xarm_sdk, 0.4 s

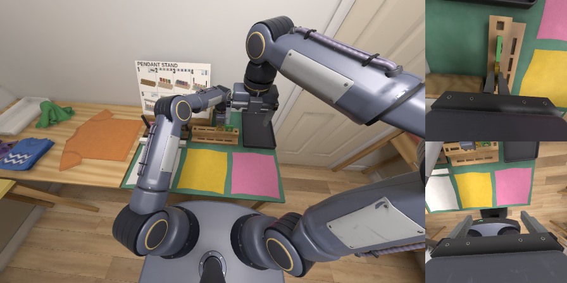R 370 -75 421, 0 0 -100, 0 -100 0, 110. L 619 12 111, 0 0 -100, -100 0 0, 7. Base. Head 5 55. Camera 45 6 758, 57 5 -82, 9 -100 0
right.set_servo_cartesian([369.9, -75.3, 421.2, -180.0, 0.1, 0.0])
right.set_gripper_position(850)
left.set_servo_cartesian([619.4, 11.8, 111.5, -180.0, 0.0, -90.0])
left.set_gripper_position(54)
base.move(0.0, 0.0, 0.0)
head.move(5.1, 55.0)

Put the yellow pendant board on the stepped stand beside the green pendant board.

right.set_servo_cartesian([370.1, -75.5, 421.2, -180.0, 0.1, 0.0])
left.set_servo_cartesian([619.4, 11.3, 110.7, -180.0, 0.1, -90.0])
left.set_gripper_position(185)
base.move(-0.1, 0.0, 0.0)
head.move(5.1, 54.9)
